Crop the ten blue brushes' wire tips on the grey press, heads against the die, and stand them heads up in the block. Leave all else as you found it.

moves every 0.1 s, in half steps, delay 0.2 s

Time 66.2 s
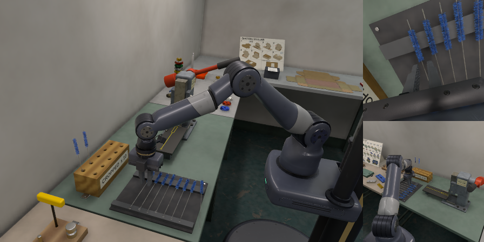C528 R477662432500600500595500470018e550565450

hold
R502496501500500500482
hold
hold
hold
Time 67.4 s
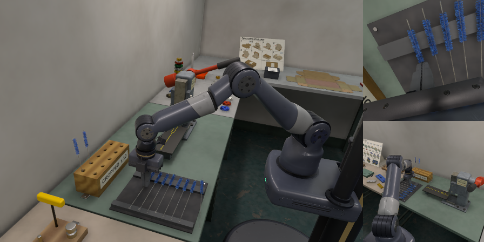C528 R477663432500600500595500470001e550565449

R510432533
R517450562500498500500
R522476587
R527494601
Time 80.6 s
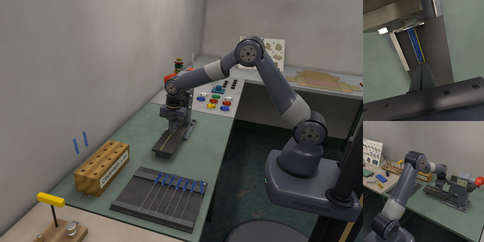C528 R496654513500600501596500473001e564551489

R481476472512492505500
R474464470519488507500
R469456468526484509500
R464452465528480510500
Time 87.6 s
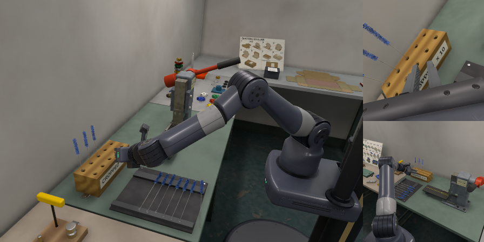C528 R452640444443552564582525552018e553567436

R539510490471520488500
R539510490472520490500
R539510490470520490500
R538510488469518488500
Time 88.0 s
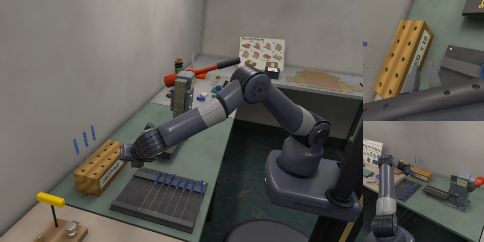C528 R461643441460572557591527531018e555564437

R538510488471518488500
R536510489472520490500
R538508488470520490500
R538508486469520488500
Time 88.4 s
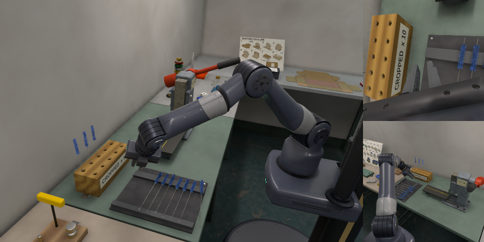C528 R469646439474586544596524512018e556560440

R538508486471520488500
R536510487472518490500
R536510487472518490500
R532516488472520490500
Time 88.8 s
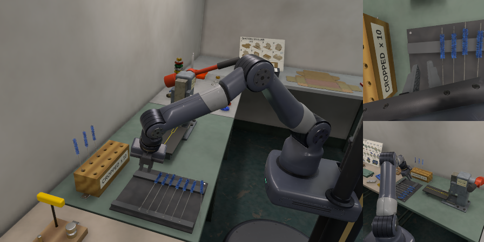C528 R477648436487595527598516492018e557557444

R526524490472518490500
R517526493477514492500
R508522498486508494500
R504512499493504498500
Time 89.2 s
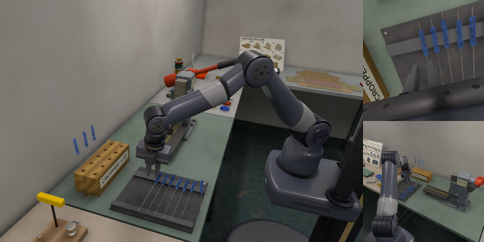C528 R484653433497600507597505476018e558555448

hold
R502498501
hold
hold
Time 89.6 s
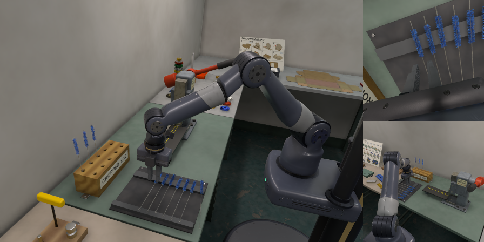C528 R484656432500600500596500472018e556556450

hold
R502512501
R502528501
R502532499
R502526499
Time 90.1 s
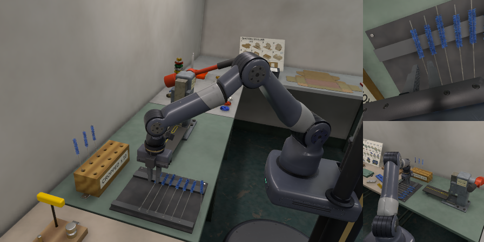C528 R484658432499600500596501472018e556557450

R502514501
hold
hold
hold
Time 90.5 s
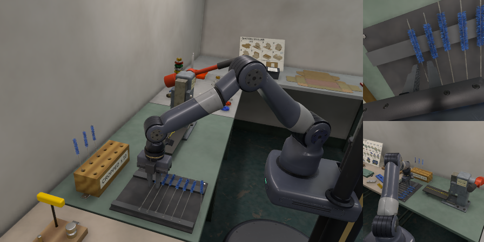C528 R484663432499600500596501472018e554559449

R502498501500500500482
hold
hold
hold
hold
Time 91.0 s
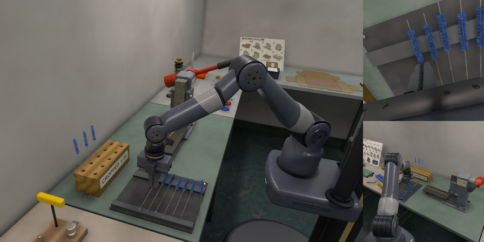C528 R484663432500600500596500472002e554559449

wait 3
R502478501
R503456503
R505438515
R506432532
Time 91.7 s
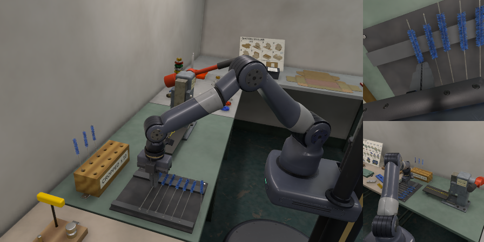C528 R485663432500600500596500472001e554559449

R510450562
R514476588
R515494604
R516502608
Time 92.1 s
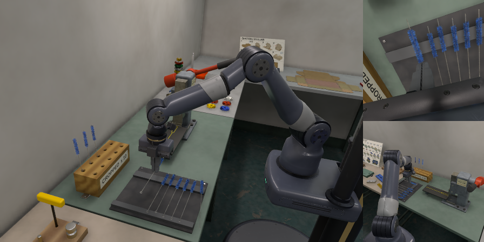C528 R485649439499600500596501472001e559552454

R519504609
R519502609
R516502608502500499500
R516502608
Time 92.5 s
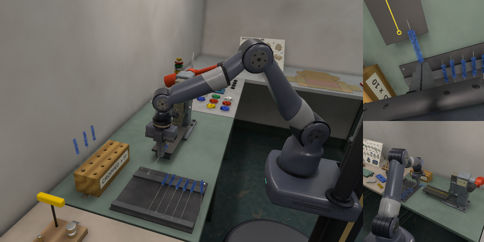C528 R488649459499600500596500472001e562548465

R517502610
R517504610
R518508599
R518512587
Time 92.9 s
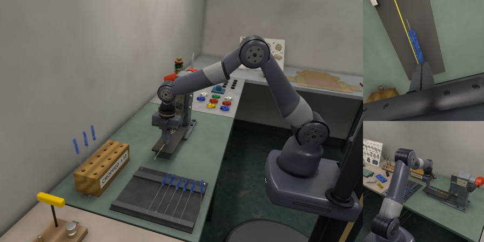C528 R492650487500600500596500472001e563548476

R516514566
R513514544
R508508520
hold
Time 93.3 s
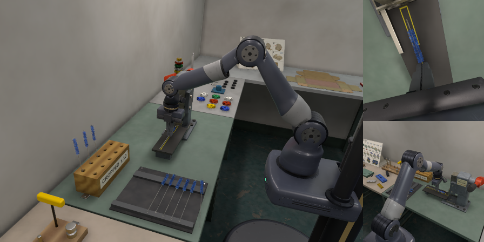C528 R495653506500600500596500472001e563550485

hold
hold
hold
hold
R499498498
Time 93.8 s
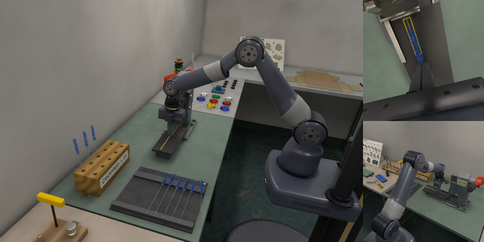C528 R495654508500600501596500472001e563550486

hold
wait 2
R502500501
R504500507
R505500511
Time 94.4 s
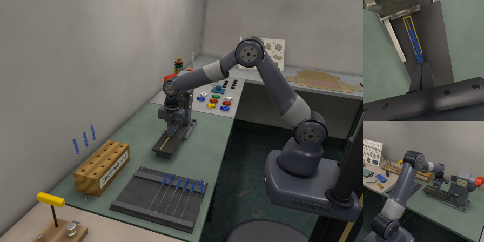C528 R495654508500600501596500472001e563550486

R505500511
R505498511
R505498511
R505498511
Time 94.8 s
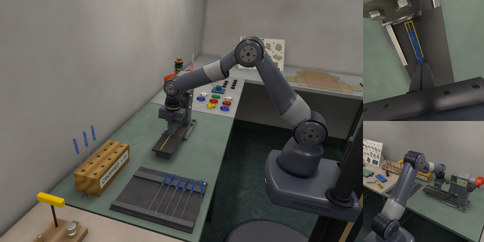C528 R496654510500600501596500472001e563551487

R505500511
R505498511
R505498509
hold
